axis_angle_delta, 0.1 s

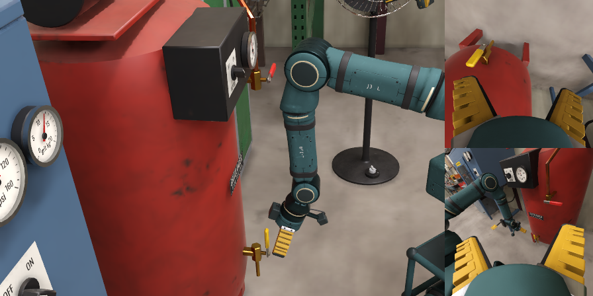R 524 -55 1087, -3 97 -25, 99 0 -11, 87. L 423 445 572, 25 28 -93, -77 63 -2, 87. Camera -504 1066 1572, 75 -39 -53, -51 -86 -9

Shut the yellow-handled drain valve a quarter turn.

right position: 0.0 0.0 0.0
left position: 2.7 -2.6 -1.7; rotation: 0.40 -0.33 -0.86 11.7; gripper: 8.7
